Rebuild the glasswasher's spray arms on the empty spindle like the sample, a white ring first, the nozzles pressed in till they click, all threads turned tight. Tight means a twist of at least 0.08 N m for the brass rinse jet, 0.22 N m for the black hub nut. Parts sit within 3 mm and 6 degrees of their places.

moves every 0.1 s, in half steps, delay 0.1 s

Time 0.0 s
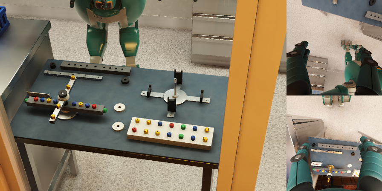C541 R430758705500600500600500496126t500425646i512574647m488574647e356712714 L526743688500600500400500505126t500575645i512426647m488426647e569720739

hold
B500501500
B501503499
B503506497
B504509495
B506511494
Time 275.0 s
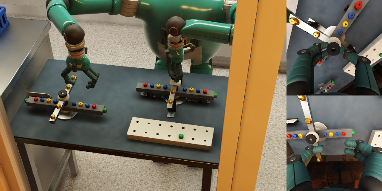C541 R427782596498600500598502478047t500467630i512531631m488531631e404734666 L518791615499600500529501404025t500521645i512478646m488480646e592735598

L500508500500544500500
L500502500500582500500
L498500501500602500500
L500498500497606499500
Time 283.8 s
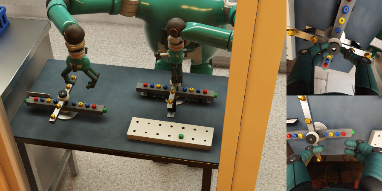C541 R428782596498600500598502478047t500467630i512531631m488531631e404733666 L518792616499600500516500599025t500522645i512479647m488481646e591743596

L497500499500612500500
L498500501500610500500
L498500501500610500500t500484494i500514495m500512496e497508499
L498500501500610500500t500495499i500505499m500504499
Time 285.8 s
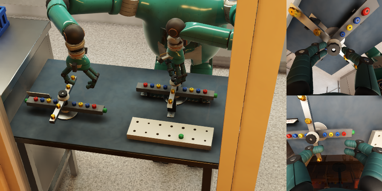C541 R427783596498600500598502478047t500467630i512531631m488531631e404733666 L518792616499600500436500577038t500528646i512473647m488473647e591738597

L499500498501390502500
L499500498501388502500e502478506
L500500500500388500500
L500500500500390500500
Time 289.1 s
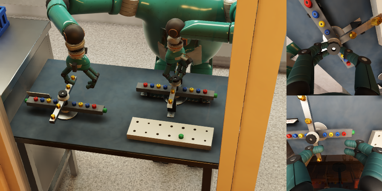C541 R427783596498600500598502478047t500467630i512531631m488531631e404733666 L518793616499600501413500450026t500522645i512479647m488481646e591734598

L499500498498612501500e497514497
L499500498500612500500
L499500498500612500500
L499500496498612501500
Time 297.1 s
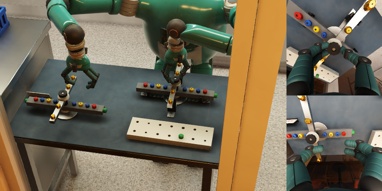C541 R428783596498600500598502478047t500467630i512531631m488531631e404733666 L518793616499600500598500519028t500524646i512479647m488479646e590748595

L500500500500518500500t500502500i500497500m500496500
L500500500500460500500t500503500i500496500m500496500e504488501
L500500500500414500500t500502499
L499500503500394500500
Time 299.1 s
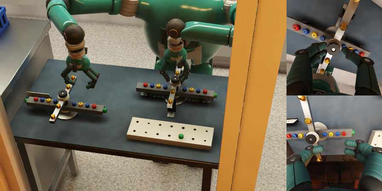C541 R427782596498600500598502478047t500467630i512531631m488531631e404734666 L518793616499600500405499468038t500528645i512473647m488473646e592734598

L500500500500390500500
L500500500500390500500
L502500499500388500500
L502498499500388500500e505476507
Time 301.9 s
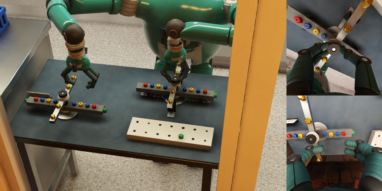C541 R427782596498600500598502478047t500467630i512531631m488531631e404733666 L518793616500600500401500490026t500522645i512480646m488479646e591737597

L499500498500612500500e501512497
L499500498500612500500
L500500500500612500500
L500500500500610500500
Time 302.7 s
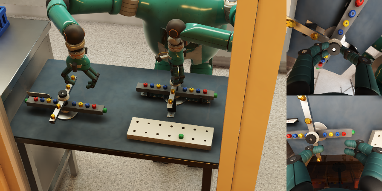C541 R427782596498600500598502478047t500467630i512531631m488531631e404733666 L518793616499600500496500600026t500522645i512480646m488479646e591743596

L500500500500612500500
L500500500500612500500e496510499
L499500498500612500500
L499500498500606500500t500485495i500512496m500512496
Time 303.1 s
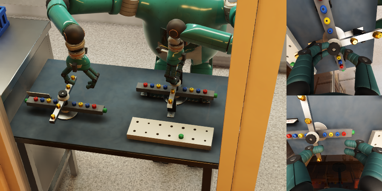C541 R427783596498600500598502478047t500467630i512531631m488531631e404733666 L518793616499600500570500572025t500522645i512480646m488480646e590746596

L499500498500582500500t500495499i500504499m500504499
L499500498500488500500t500501500i500499500m500499500
Lt500502500i500499500m500496501
Lt500502499i500497500m500495500
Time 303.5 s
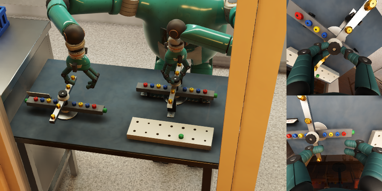C541 R428783596498600500598502478047t500467630i512531631m488531631e404733666 L518793616499600501585500552029t500525646i512479646m488479646e590747595

Lt500502499i500496500m500496500
Li500497500m500497500
Lt500498500i500503500m500504500
Lt500497501i500505500
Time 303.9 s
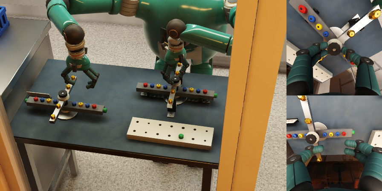C541 R427783596498600500598502478047t500467630i512531631m488531631e404733666 L518793616499600501584500553035t500527645i512476646m488475647e590747596

Lt500497501m500505500
Lt500502500i500505500m500505500
Lt500497499i500502499m500502499
Lt500488496i500508497m500508497
Lt500480493i500513495m500513495
Lt500478492i500515495m500516495
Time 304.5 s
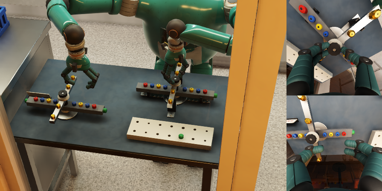C541 R427783596498600500598502478047t500467630i512531631m488531631e404733666 L518793616499600501584500554026t500524645i512481646m488480646e590747596

Lm500516494
L500500500i500516494
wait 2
L502500499500510500500
L502500499499520498500
L502500499499516498500
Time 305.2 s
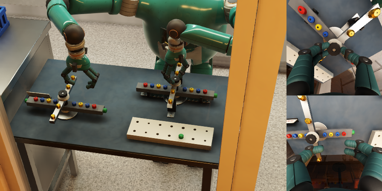C541 R427783596498600500598502478047t500467630i512531631m488531631e404733666 L518793616499600501587501550026t500524645i512481646m488480646e590747596

hold
hold
L502500499500516500500
L502500499500528500500
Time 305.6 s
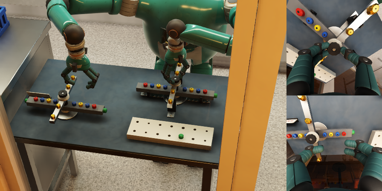C541 R427783596498600500598502478047t500467630i512531631m488531631e404733666 L518793616500600500591500542026t500523645i512480646m488481646e590748595

L501500502500522500500
L501500502
hold
hold
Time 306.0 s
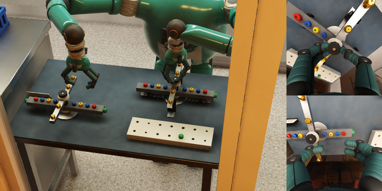C541 R427783596498600500598502478047t500467630i512531631m488531631e404733666 L518793616499600500594500534025t500522645i512479646m488482646e590748595

L501500502500516500500
L501500502500528500500
L501500504500522500500i500519494m500513496
hold
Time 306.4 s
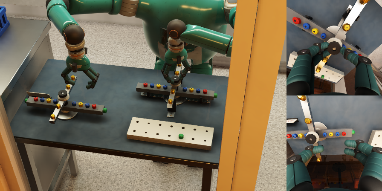C541 R427783596498600500598502478047t500467630i512531631m488531631e404733666 L518793615499600500597501523025t500522645i512478646m488483646e590749595

hold
Li500521493
L499500504
Rt500496505i500505505m500505505
Rt500483514i500518514m500519514
Rt500468516i500533516m500533516
Rt500468511i500535510m500535510
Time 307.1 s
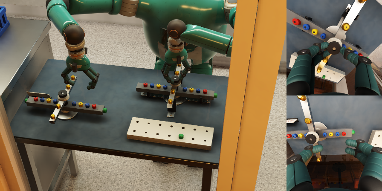C541 R427783596498600500598502478069t500457640i512543641m488543641e404733666 L518793615499600500597501522025t500522645i512478647m488483646e590749595

Rt500476503
Rt500487499i500511499m500511499
hold
hold
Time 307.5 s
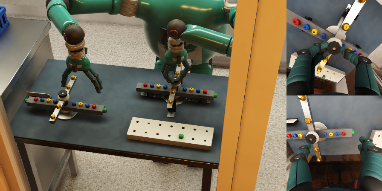C541 R427783596498600500598502478126t500425646i512573647m488573647e404733666 L518793615499600500597501522025t500522645i512478647m488483646e590749595

L500500500500500500500
hold
hold
hold
R520498491498508494500t500503500i500497500m500497500 L499500504500504500500t500484494i500518494m500510496
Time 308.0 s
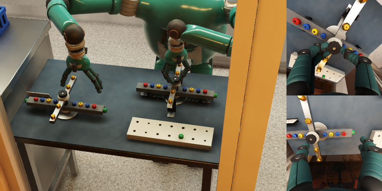C541 R427783596498600500598502478126t500425646i512574646m488574647e404733666 L518793615499600500597501523024t500522645i512478647m488483646e590749595

R542496481495516487500t500511500i500489500m500489500 L500498506502504499500t500493498i500508498m500504499
R567496468495524479500t500512500i500488500m500488500 L499498504502504499500t500501500i500499500m500499500
R582496461495530474500t500510500i500489500m500489500 L499496504t500502500i500498500m500498500
R592498459496532470500t500507500i500489500m500489500 L501478504500500500500t500503500i500497500m500497500
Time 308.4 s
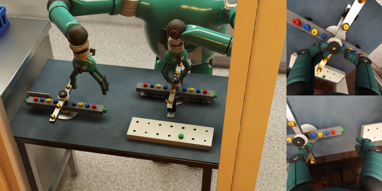C541 R441782590512599496592488462107t500437646i512561647m488561647e406734661 L518793616499600501598500522029t500524645i512476647m488481647e590749595

R592500459498532469500t500506500i500488500m500489500e518506468 L507460502500494500500t500504500i500497500m500497500
R591500457499532468500t500506500i500489500m500489500e520504467 L532454493500480500500t500505500i500496499m500492499e534450507
R592498455499532468500t500506500i500489500m500489500 L560458483500466500500t500503500i500497500m500493500e568448512
R593500457501532468500t500507500i500488500m500489500 L583468477500456500500e593464518
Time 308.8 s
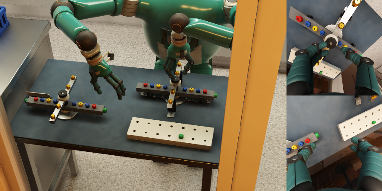C541 R461782581532594490575468442087t500444646i512548647m488548647e411736654 L525784614499600500594501535038t500529645i512473646m488474646e597740597

R591502457503530467500t500508500i500488500m500489500 L594480473502452499500t500501500e602484524
R591506457505530466500t500509499i500488500m500488500 L598490472502450499500m500499500e604492531
R591504457507530466500t500509499i500488500m500488500 L600494471499450498500e605492539
R591502457507528466500t500509500i500488500m500488500 L600496471499450498500
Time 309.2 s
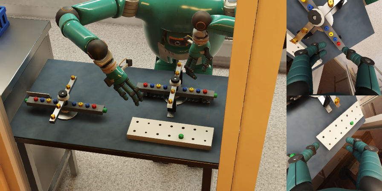C541 R481782571551584485550456426063t500454646i512534647m488535647e416740646 L545781608499600500575500566041t500529645i512472647m488472646e620738604

R591512457510526467500t500509500i500488500m500488500 L601500473500450500500
R590518455511526466500t500512500i500488500m500487500 L600500471500452500500
R589522458511524464500t500512500i500494500m500494500 L600500471499452498500
R585534459513524464500t500512500i500495500m500494500e535544466 L600502471499452498500
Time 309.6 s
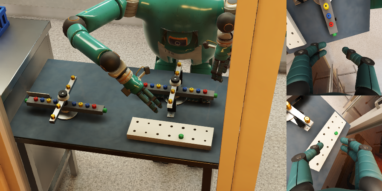C541 R502785562567571480524454415037t500467646i512521647m488521647e423748638 L567781602499600500546500589041t500529645i512472647m488472646e640737617

R582544461515522463500t500512500e536552470 L596502472500452500500
R571558466515520465500t500502499i500497499m500496499e534566475 L579504478500460500500
R556572474516520467500t500504498i500495498m500495498e528578484 L558506484502470499500
R534566482512516473500t500501500i500499500m500499500e517570494 L530504489
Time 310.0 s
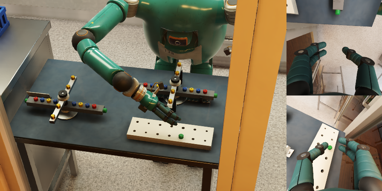C541 R518797555580555476499462408025t500475645i512517646m488517646e431761633 L584782597499600500518500598041t500529645i512472647m488472646e652735631

R514552491508510480500t500505500i500498500m500498500e509556501 L509500497499496498500
R503534497504504488500t500507499i500497499m500497499e503536503
R502518499502502493500t500508498i500495498m500495498
Rt500499500i500502500m500502500
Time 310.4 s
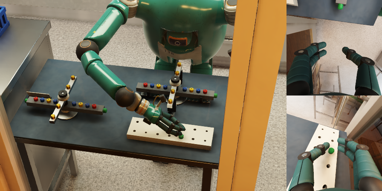C541 R520805554584547475490467406015t500482644i512514645m488514645e432770633 L586782597500600500516500599041t500529645i512472647m488472646e652735631

R501502502t500498501i500504501m500504501
Ri500505502
hold
Rt500500501
hold
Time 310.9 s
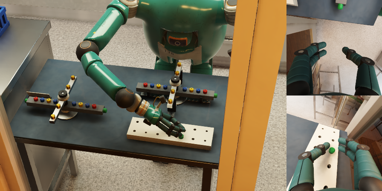C541 R520805554584547474490467406021t500480646i512518647m488518646e432770633 L586782597500600500516500599041t500529645i512472647m488472646e652735631

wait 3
R500510500
R501522502502500499500
R501526502
R501522502t500505500i500495500m500497501
